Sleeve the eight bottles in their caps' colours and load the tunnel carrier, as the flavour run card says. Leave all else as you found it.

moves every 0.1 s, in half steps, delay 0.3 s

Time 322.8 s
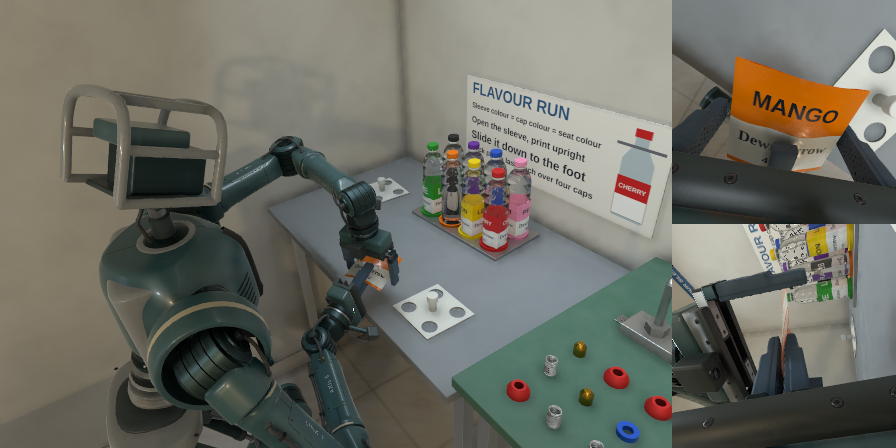C532 R499666471558467575520594526004e483691356 L499674472508599511580500439110e454621529

R521430512524510480500 L523428511509510492500
R523430511524510478500e522490546 L523430511510510492500
R523430511524510477500 L525430511510510492500
R523432511522512477500 L525434511509512492500e493460487
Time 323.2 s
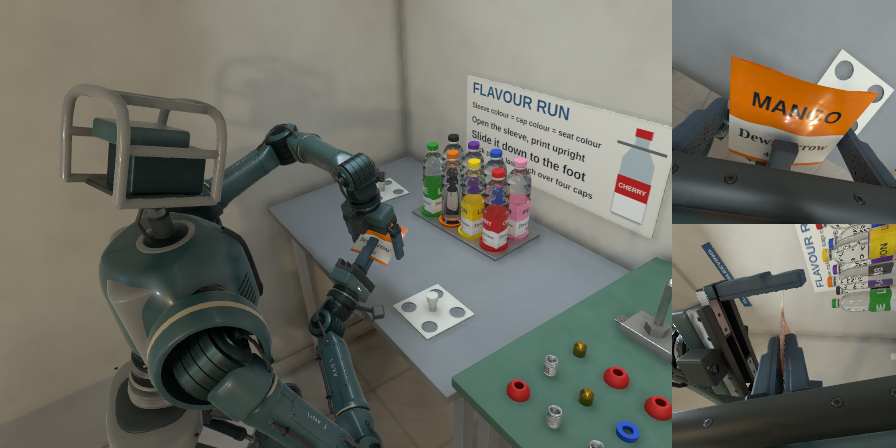C532 R504650473556446563536584540004e485692365 L504658475515598516575500433110e453612526

R523438511522512477500 L525438513509512492500e487452488
R523442511521510475500 L525444513508510490500e485452487
R523446513521510475500 L525450513508510490500e485462489
R525450513522510477500 L526454515508510490500
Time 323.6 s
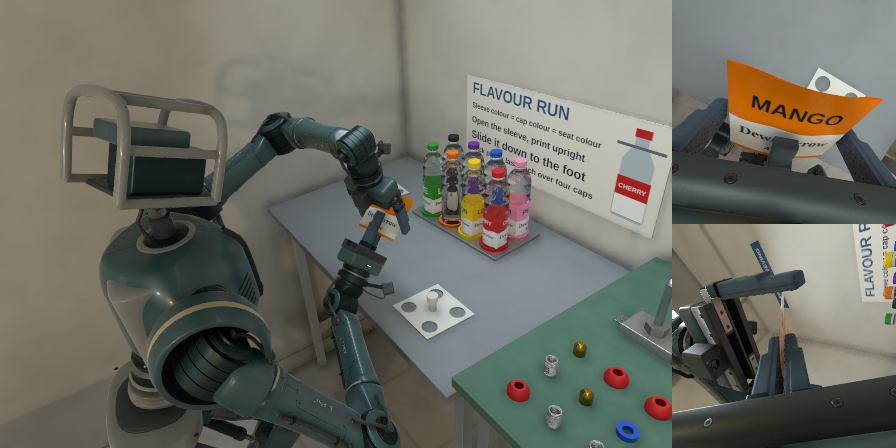C532 R509635475550427547553568550004e490688376 L509643477523595522568500427110e451603523

R523456513520510477500 L526456515508510490500
R523462511519510475500 L525460513508510490500
R521466512517510476500 L525464513508510490500
R521470512516510478500 L523470513506510490500
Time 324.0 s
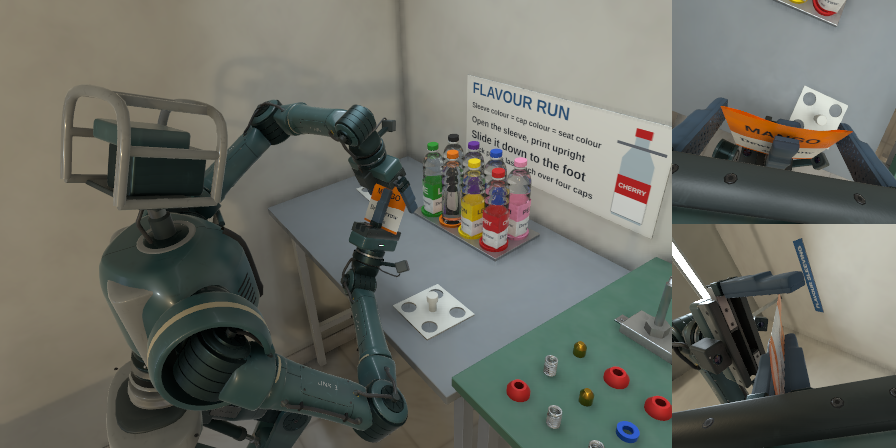C532 R514624478538412530568548555004e494682387 L515632480531592525563500422110e449597521

R521476512516510478500 L523476513506510490500
R519480512516510478500 L523480513506510490500
R519484512514508479500 L523486511506508490500
R517488513512508479500 L521490512504508491500
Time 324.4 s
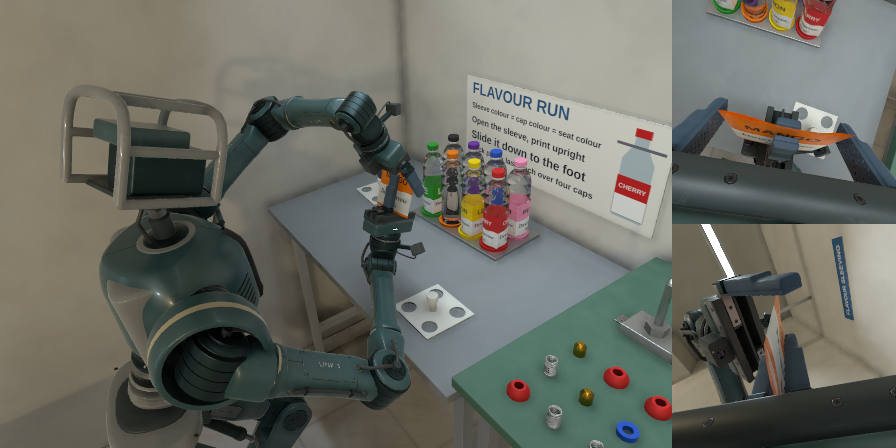C532 R518617481523404516579528554004e496675397 L520626483540588527556500417110e448595521

R517492511510508481507 L519492512505508493500
R515496511511506483500 L517496513503506493500
R514498509509506486500 L516498509503506493500
R507498505504504491500 L511500506
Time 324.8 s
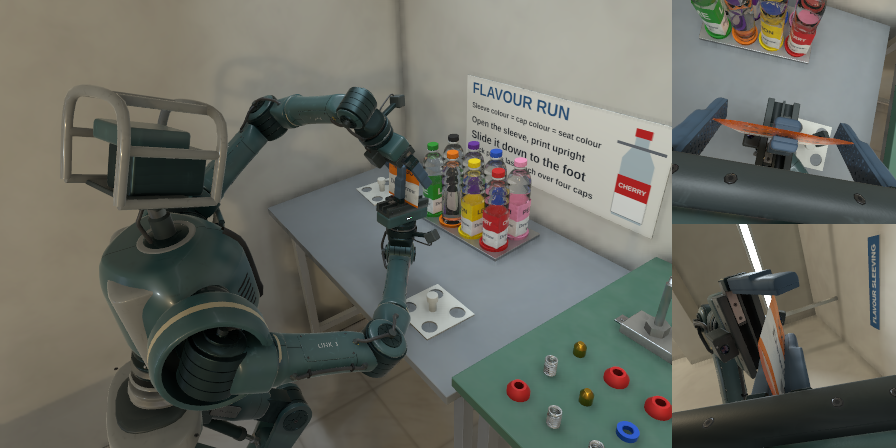C532 R522614483507400505586509551008e496667408 L525623486547584528551500414110e447594522

hold
R502500500
hold
hold
